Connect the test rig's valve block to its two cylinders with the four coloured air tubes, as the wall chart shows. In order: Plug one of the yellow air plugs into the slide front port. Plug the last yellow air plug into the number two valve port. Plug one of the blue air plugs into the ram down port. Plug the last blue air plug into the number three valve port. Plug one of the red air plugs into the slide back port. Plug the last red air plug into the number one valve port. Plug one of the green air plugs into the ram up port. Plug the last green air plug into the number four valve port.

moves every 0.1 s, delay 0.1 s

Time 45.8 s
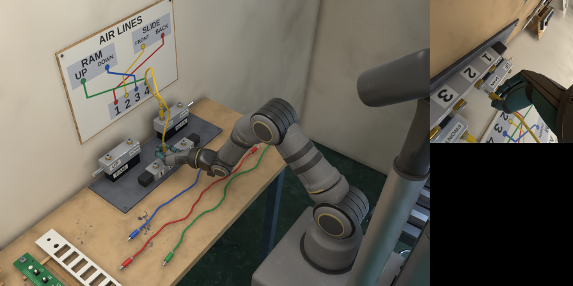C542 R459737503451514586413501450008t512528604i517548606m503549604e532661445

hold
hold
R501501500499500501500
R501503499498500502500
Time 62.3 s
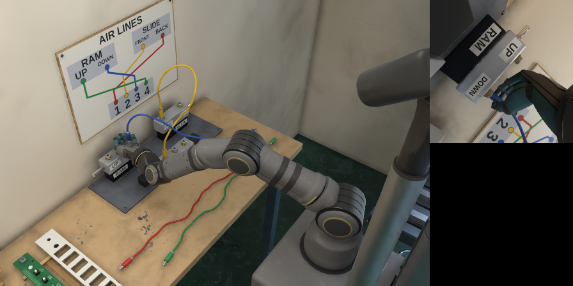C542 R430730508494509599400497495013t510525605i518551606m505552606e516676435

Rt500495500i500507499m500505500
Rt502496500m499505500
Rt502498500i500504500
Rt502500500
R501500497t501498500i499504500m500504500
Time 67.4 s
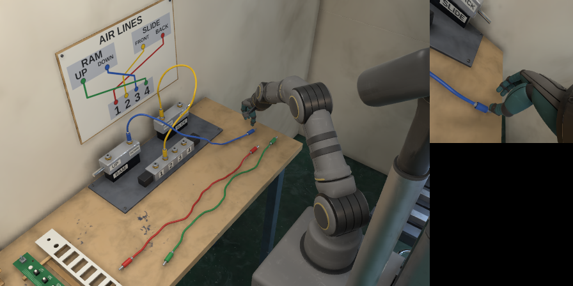C542 R529748549507600503455500589027t512520605i518560605m504560606e557660461

R501514489500481499500
R501516490500483500500
R501516493500488500500
R500517496
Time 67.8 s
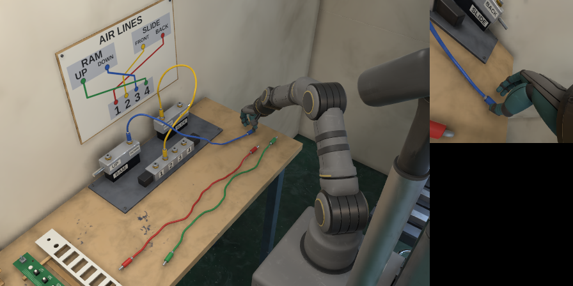C542 R530754546507600505438500579027t512520605i518560605m504560606e566662464

R500514498
R500510500
hold
R500502500
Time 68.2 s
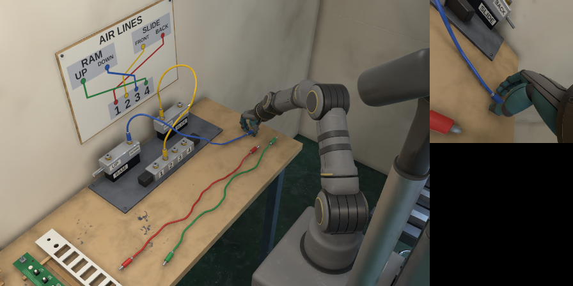C542 R530757546506600505437500578027t512520605i518559605m504560606e567663466

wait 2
Rt500505500i500496500m499494500
hold
Rt500505500i500495500m500494500
Rt500505500i500495500m500494500
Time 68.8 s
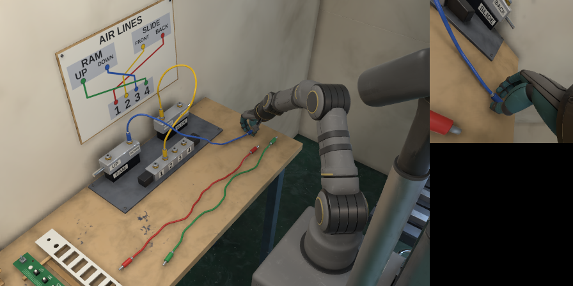C542 R530757546506600506437500578019t512524605i518557605m503554606e568664466

Rt500504500i500495500m500494500
Rt500504500i500494500m500494500
Ri500494500m500498500
Rt500500499i500494500
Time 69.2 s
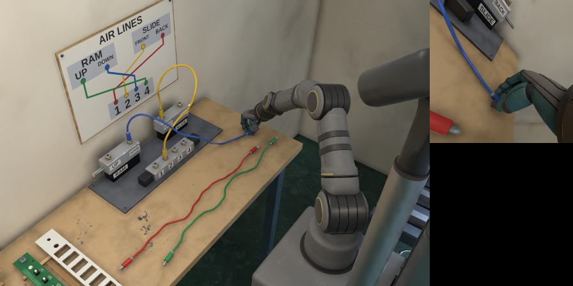C542 R530757546506600506437500578012t513527605i518552606m503550606e568664466

Ri500493500m500500499
Ri500492499
Rt500501500i500495499m500498499
Rt501509498i499493497m500495498
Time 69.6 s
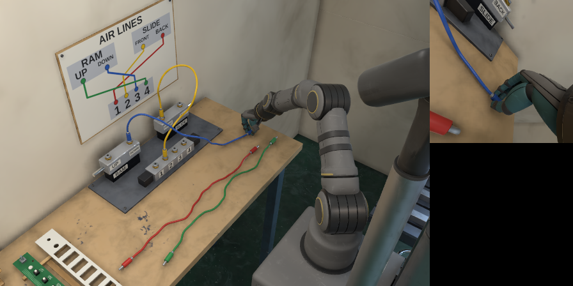C542 R530757546506600506437500578011t512525604i518548606m503549605e568663466

Rt502517495i499490496m501493498
Rt503521492i499488494m501493497
R500500499
R500495499
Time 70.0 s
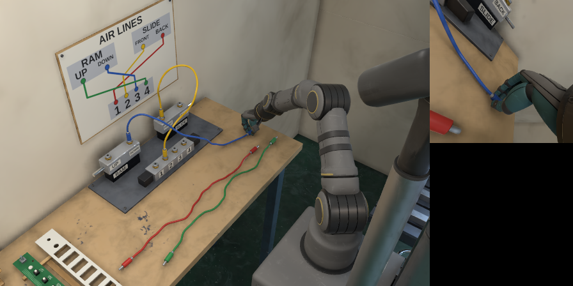C542 R530757546507600505437500578008t513527604i518548605m504548605e568663466

R498487497499502502500t502519493
R495479495500506504500i499487495m500493497
R491474491500512508500
R486474486500519512500
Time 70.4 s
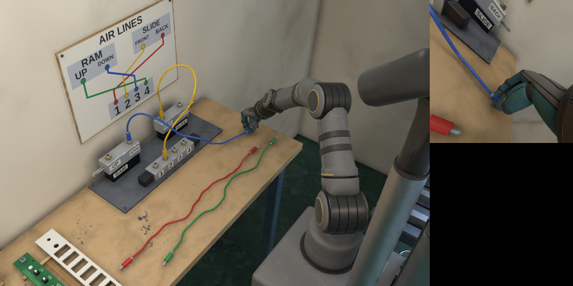C542 R528750544501600505444497583008t513527604i517548605m504548605e567660463

R483476482499524515500
R479478478499528517500
R478480476499530519500
R477481475499531520500
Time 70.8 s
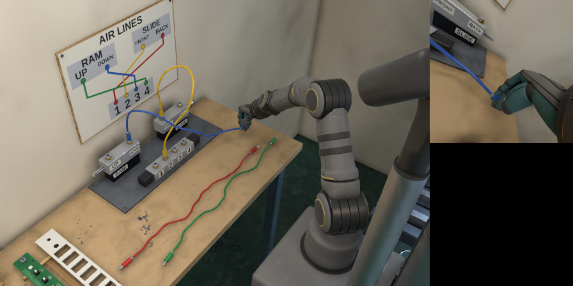C542 R521744537485599506470490595008t512527604i517548606m504548605e563652454

R478482475499532520500
R477482475500532519500e475486467
R477483475500531520500e480488469
R476484475500529521500e489490475
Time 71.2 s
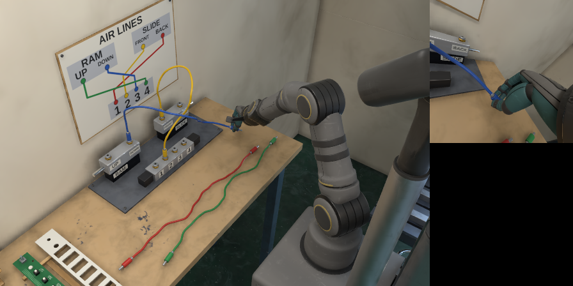C542 R513737529466593515509488599008t512527604i517548606m504548605e555647443

R475488475501525523500e496493482
R471491475504519525500
R467495476507513528500
R463497476510507532500
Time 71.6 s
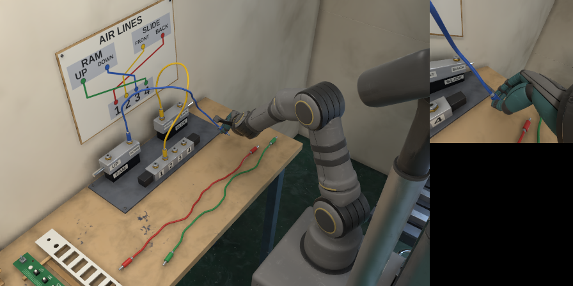C542 R503733521447579529537491593008t512527604i517548606m504548605e554645439

R460499477512503534500
R457500476513501536500
R456501477514500535500
R456502479513501535500
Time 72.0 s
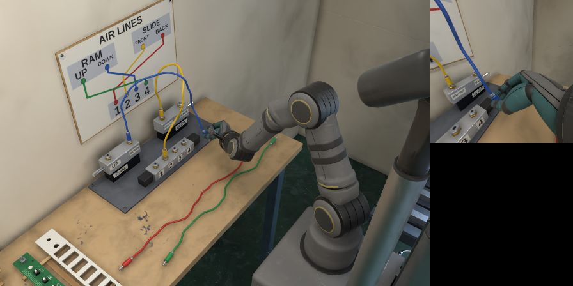C542 R488732514422548540543493590008t512527604i517548606m504548605e550650445

R457504484512501531500
R457507492509502526500
R460510501506502520500
R466512508504503513500
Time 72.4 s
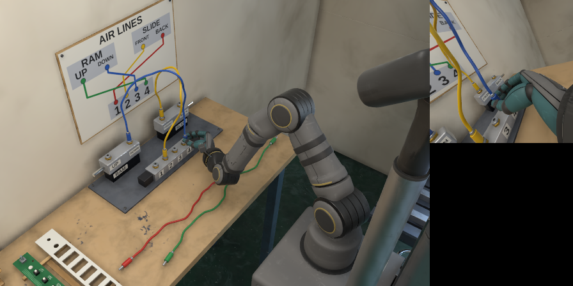C542 R473733510413516546546497589008t512527604i517548606m504548605e540662453

R475512509502502507500
R486510507
R494506504
hold
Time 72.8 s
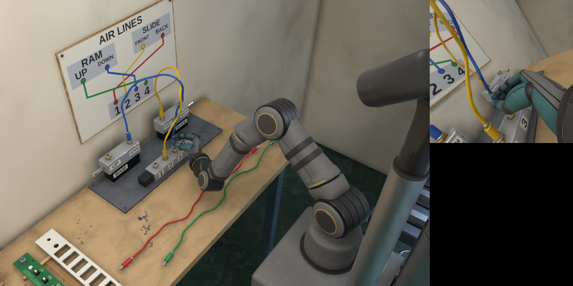C542 R467737513413510548548498588008t512527604i517548606m504548605e535669456

hold
R500500500
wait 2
R501501500499500499500
R501502500499500498500t503519493i500488495m500492496
R501504500
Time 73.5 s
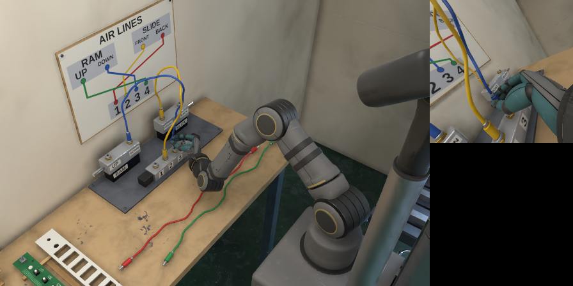C542 R467737513413511547548499588008t513527604i518548606m504548605e535669456

R501506500
R501508500
R500507500
R500505500
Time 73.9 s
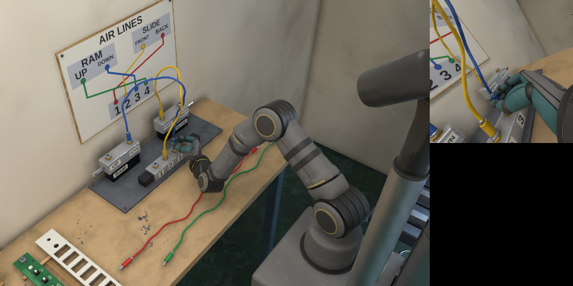C542 R467739512413512548548498588008t514527604i519548606m503548605e535670457

hold
hold
hold
R499504500501500499500t502527488i498483492m501490495
R499507500503500498500t503530485i497481491m501489494
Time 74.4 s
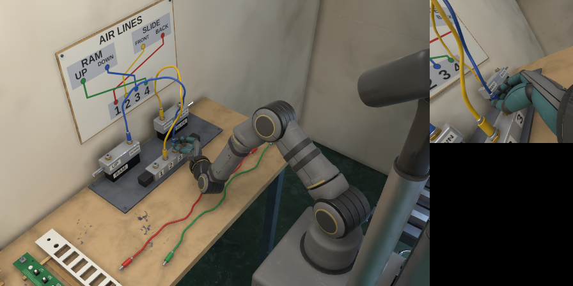C542 R467740512413512548548498588008t514527604i519548606m503548605e534671457

R499511500505499497500t503530485i499480490
R499513499505499497500i501479490m500488494
R499516500i498480490
R499517500501500498500
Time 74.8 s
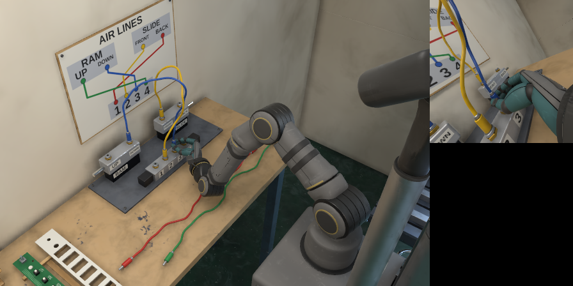C542 R467742512413511548547492588006t516528604i518548606m505547604e532674457

R499516499t499529486i499479490
R499510500t500529486i498478489m498490495
R499503500497500499500
R499497500496500500500
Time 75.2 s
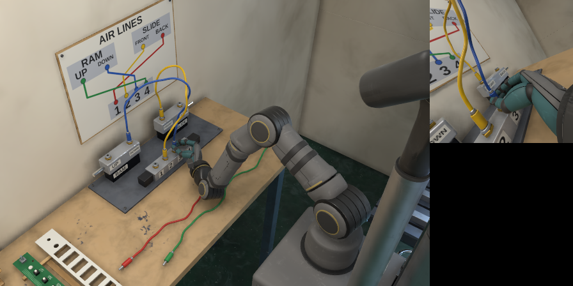C542 R467743512413510548547490588006t519529604i518549606m504547605e532676458

R499496500
hold
hold
R499498500
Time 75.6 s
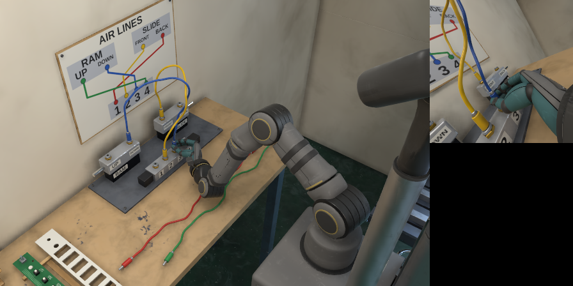C542 R467743512413512548547493588006t517529604i518549606m502547605e533674457

hold
hold
Rt500516495i499488496m501495498
Rt501500500i500499500m500499500
Rt500499500i500501500m500501500
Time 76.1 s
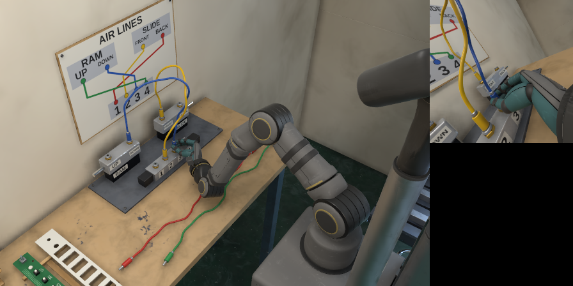C542 R467743512413512548547493588008t516528604i518549606m502548605e533674457

Rt500499500i500502500m500502500
Rt500499499i500502499m500502499
Rt500498499i500502499m500503499
Rt499494500i500507499m500507500
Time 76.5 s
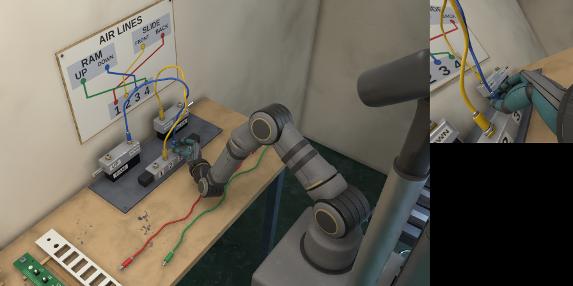C542 R467742512413512548547493588013t516526604i518552606m502551604e533673457

Rt498496501i499506500m501506501
Rt497498501i499503500m501504501
hold
R504499499t498497500i500503500m500503500
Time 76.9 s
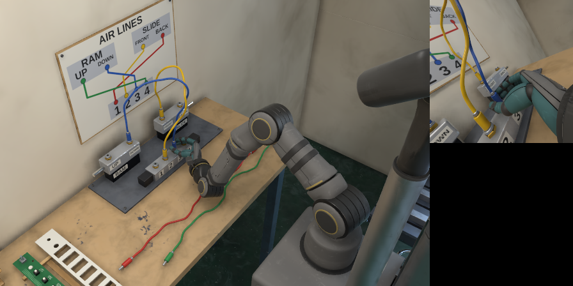C542 R467742512413512548547493588021t514522605i517557605m503556605e533674457

R509499496500499500500m500503500
R519497494501497498500
R530495492503494495500i500501500
R538492494506489490500
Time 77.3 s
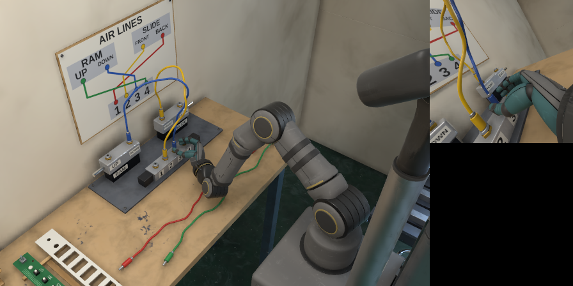C542 R473741510411514544543490590028t513519604i518560605m503559605e535670457

R543489498510484485500
R544488502512480482500
R544488505514477479500
R543488506514476478500
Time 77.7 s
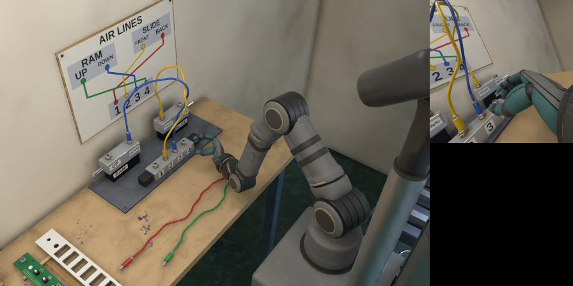C542 R488738510408529526517470594028t513519604i518560605m503559605e543662456

R543488507514475478500
R542488507514475478500
R541489507514475477500
R539492508512477475500
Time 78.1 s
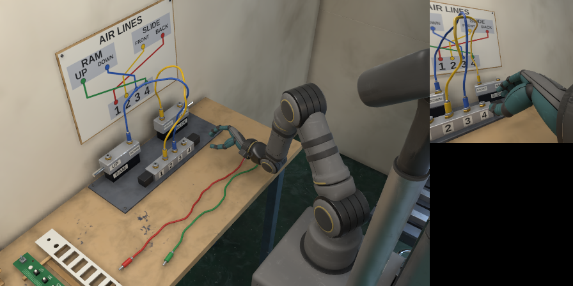C542 R502735511413550507481455587028t513519604i518560605m503559605e552655454

R537496509511480473500
R534502511509484470500
R531507513507487468500
R529511514506490466500
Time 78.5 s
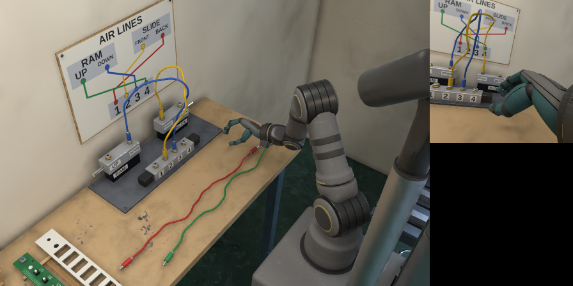C542 R513736514431573499454457577028t513519604i518560605m503559605e556651451

R527513515505492465500
R526515515505493464500
R526515515505493464500
R525515514505493466500
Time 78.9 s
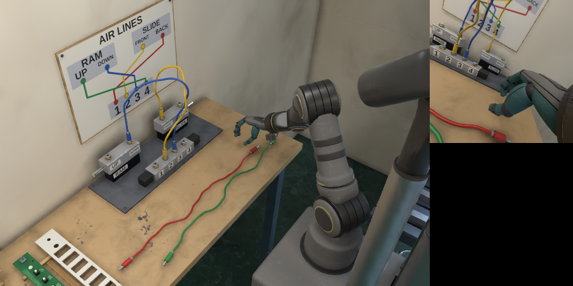C542 R523742519466594499433477570028t513519604i518560605m503559605e556649448

R523513513505493469500
R519511510504495474500
R513508508503496481500
R508506505502498488500
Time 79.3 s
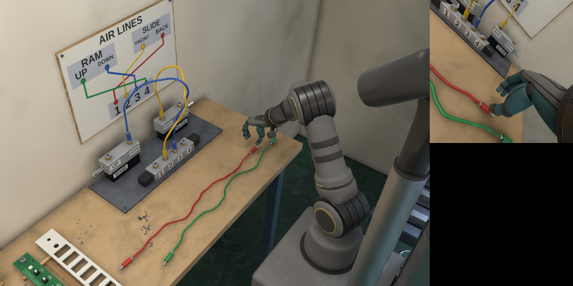C542 R531746523497600503424496564028t513519604i518560605m503559605e553650447

hold
hold
R500500500500500499500
hold
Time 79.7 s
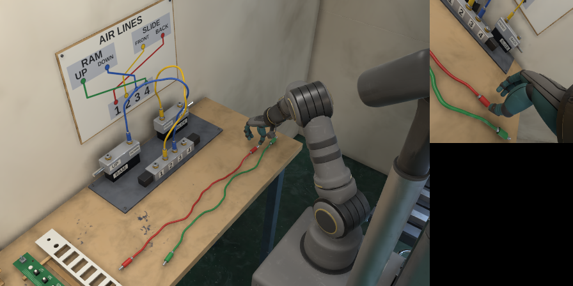C542 R532747524502600504423500564028t513519604i518560605m503559605e552650447

hold
R499505499
R497511497501499500500
R496519496
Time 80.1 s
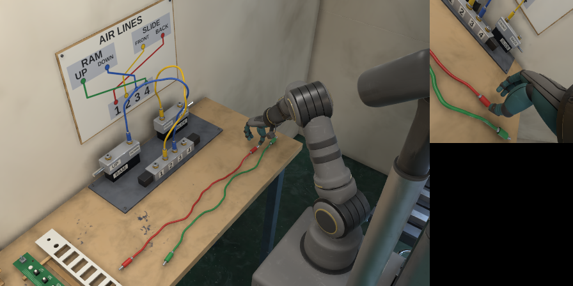C542 R532748523503600504423500564028t513519604i518560605m503559605e551651447

R496523496501499499500
R497523497500499499500
R498519498
R499513500
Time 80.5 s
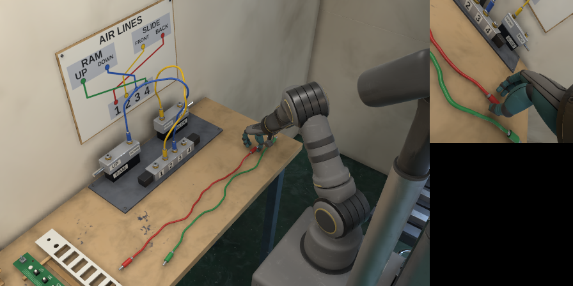C542 R531755522504600504422500563028t513519604i518560605m503559605e550653450

R500507500
hold
R500501500
hold
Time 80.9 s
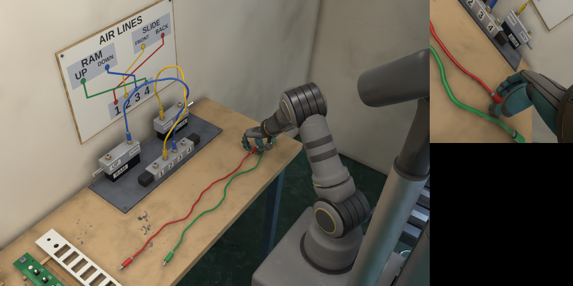C542 R531757522503600504422500563028t513519604i518560605m503559605e550654451

hold
Rt500505500i500495500m500495500
hold
Rt500505500i500494500m500495500
Rt500504500i500494500m500495500
Rt500504500i500494500m500495500
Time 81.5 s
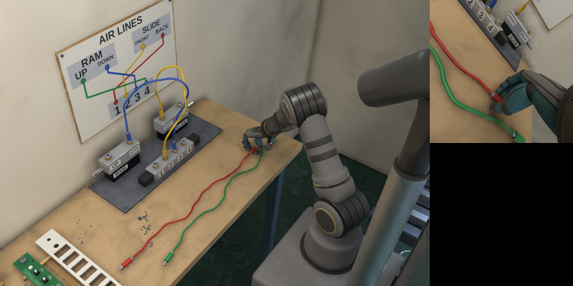C542 R531757522503600504422500563018t513524604i518556606m503554605e550654451

Rt500504500i500494500m500495500
Rt500504500i500493500m500495500
Rt500499500i500493500m500499500
Rt500501499i500496499m500499499
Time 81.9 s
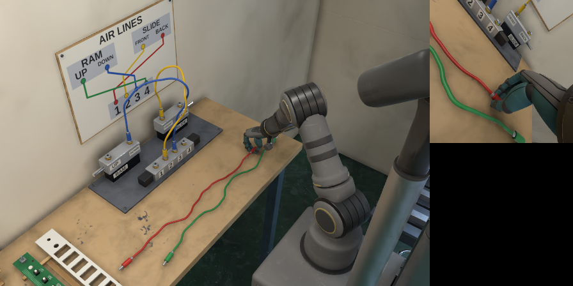C542 R531757522503600504422500563011t513526605i518550607m503549606e550654451

Rt500509497i500494497m501497498
Rt501518494i499490495m501495497
Rt502521493i499488495m501494498
R500498500m500494498
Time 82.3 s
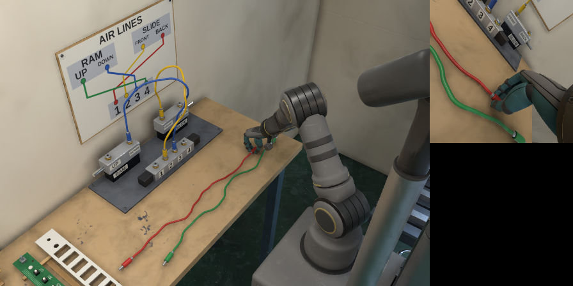C542 R531757522503600504422500563008t513527604i517548605m504549605e550654451

R500494501
R498487502499501502500m500493497
R496478504498503505500
R491471508496505510500
